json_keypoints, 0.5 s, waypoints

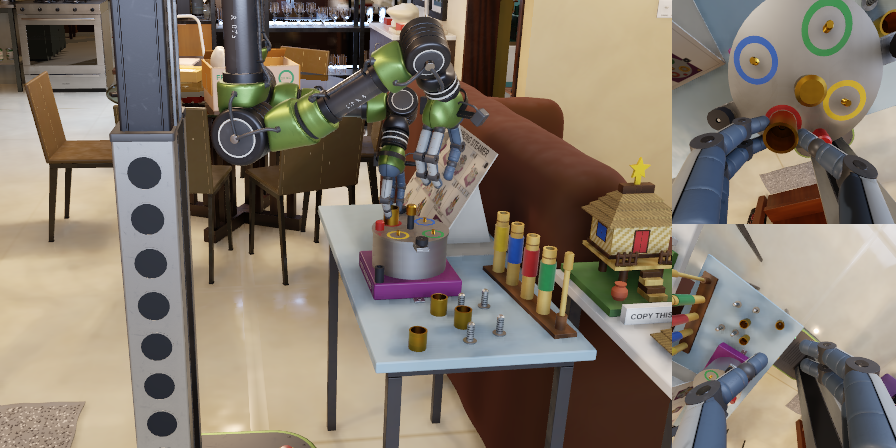R 412 -281 1122, 0 -1 -100, -71 -71 0, 34, tips 0 -27 145, 12 25 147, -12 25 146. L 395 112 925, 2 4 -100, -42 -90 -5, 26, tips 0 21 144, 12 -24 146, -12 -22 146. Base. Camera 103 -1559 1501, 9 94 -34, 100 -9 1
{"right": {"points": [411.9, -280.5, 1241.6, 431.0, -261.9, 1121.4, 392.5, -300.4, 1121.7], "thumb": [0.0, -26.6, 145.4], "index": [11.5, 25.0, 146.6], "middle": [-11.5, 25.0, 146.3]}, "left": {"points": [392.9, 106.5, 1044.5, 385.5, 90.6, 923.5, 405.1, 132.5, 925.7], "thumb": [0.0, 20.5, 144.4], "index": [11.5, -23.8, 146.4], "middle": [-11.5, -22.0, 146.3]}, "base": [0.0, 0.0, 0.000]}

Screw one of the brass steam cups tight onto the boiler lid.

{"right": {"points": [411.4, -280.4, 1241.6, 430.7, -261.6, 1121.6, 392.1, -300.3, 1121.7], "thumb": [0.0, -27.0, 145.9], "index": [11.5, 25.4, 147.1]}, "left": {"points": [389.8, 109.0, 1044.0, 383.2, 102.0, 923.4, 403.4, 124.9, 924.9], "thumb": [0.0, -3.0, 133.4], "index": [11.5, -0.3, 137.6], "middle": [-11.5, -1.2, 138.7]}, "base": [-0.1, 0.1, 0.000]}
